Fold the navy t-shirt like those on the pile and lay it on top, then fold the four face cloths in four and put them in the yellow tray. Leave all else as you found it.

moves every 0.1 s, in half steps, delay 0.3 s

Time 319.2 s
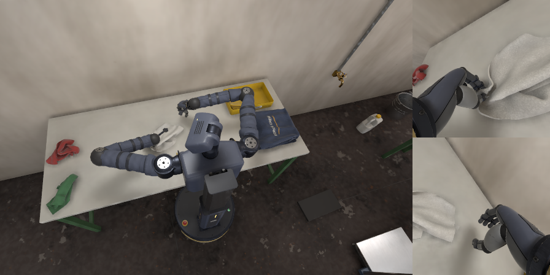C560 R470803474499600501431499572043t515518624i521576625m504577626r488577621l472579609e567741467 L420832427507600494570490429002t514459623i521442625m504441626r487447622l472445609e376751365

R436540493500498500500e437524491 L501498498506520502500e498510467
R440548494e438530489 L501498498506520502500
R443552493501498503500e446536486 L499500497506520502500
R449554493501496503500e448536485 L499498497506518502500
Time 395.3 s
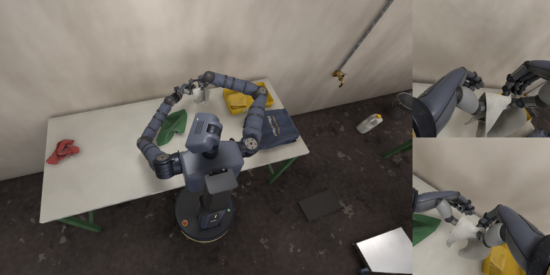C560 R502769504500600500476500597003t513539623i521556625m505558625r487553621l472556609e587734463 L491781510592531523524500403040t515481625i521426625m504426626r487425622l473423610e416795409

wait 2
L502506501t500499499i500501500m500501499r500501500l500502500
L504512501t500497499i500503500m500503499r500503500
L504518501t500495499i500502500m500502499r500506500l500506500
L504524501t500498500i500503500m500503500r500503500l500502500
L502528501497500501500t500497500i500504500m500503500r500503500l500504500
L500530500t500499500i500501500m500500501r500503500l500504500
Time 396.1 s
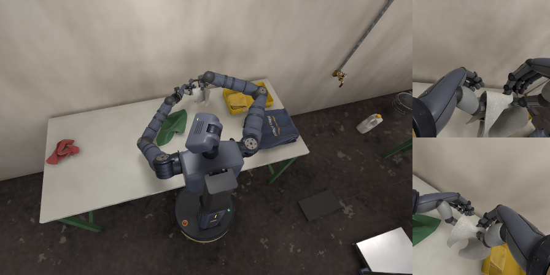C560 R502769504500600500476500597003t513539623i521556625m505558625r487553621l472556609e587734463 L492782511592530523524500403036t515479624i521427625m504427625r487427622l473424610e416795409

L498532499500500500500t500493499i500504499m500501500r500504500l500505500
L496532499t500497500i500505500m500505500r500504500
L494532500i500504500
L493532502t499499501i500503501m500505500r500502500l500502500
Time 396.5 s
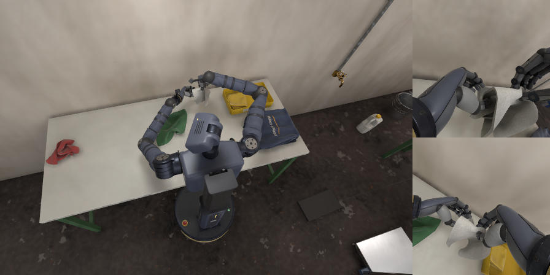C560 R502769504500600500476500597003t513539623i521556624m505558625r487553621l472556609e587734463 L492789511592531523524499403031t516476624i521430625m504429625r487432622l472430610e417797408

L491532501t499498501e496502494
L490530503t500499500i500501500r500505500l500505500e494500493
L489530502t501493498i500505498m500503499r500506500l500507500
L489530502t500497500i500503500m500501500r500504500l500504500
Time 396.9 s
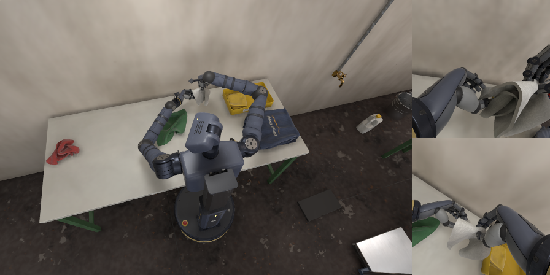C560 R502769504500600500476500597003t513539623i521556624m505558625r487553621l472556609e587734463 L491796511592531523524500403022t515473624i521435626m504435625r487435622l472433610e417800406

L486530503t500493498i500504499m500501499r500503500l500503500
L484532503t501490497i500505498m500502499
L483532500t500502501i500498501m500500501r500496500l500495500
L483528500t500507502i500495501m500498501r500494500
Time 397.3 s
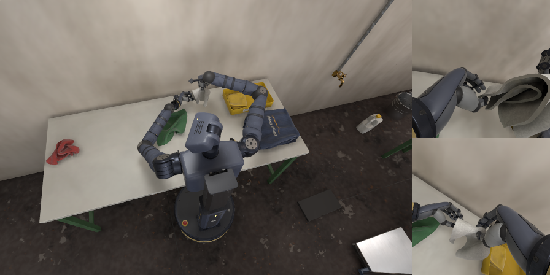C560 R502769504500600500476500597003t513539623i521556624m505558625r487553621l472556609e587734463 L488803512592531523524500403015t515468624i521439625m504437625r487440622l472439610e416800405

L480522501
L478514500t500506501i500495500m500496500r500495500l500496500
L475506497
L474502496t500504500i500496500m500496500r500496500l500496500
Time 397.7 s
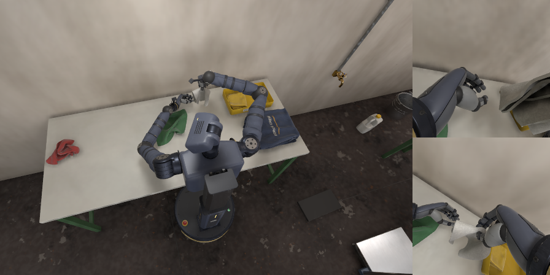C560 R502769504500600500476500597003t513539623i521556624m505558625r487553621l472556609e587734463 L484809512592531523524499403016t515468624i521437625m504437625r487437622l472435610e416802403

L471502498t500504500i500497500m500497500r500497500l500496500
L467502496t500504500i500497500m500497500r500497500
L467502496t500503500i500497500m500497500r500497500l500497500
L472500496t500503500i500497500m500497500r500497500l500497500
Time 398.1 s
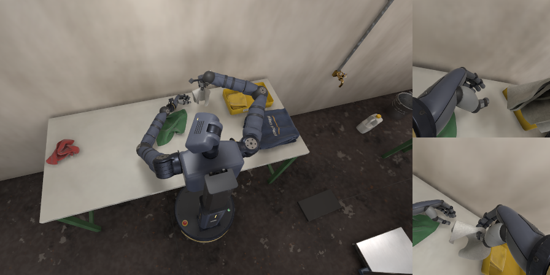C560 R502769504500600500476500597003t513539623i521556624m505558625r487553621l472556609e587734463 L479811512592531523524500403026t515473624i521433625m504432625r487432622l472431610e415802401

L478500496
L484498498
L490500498
hold
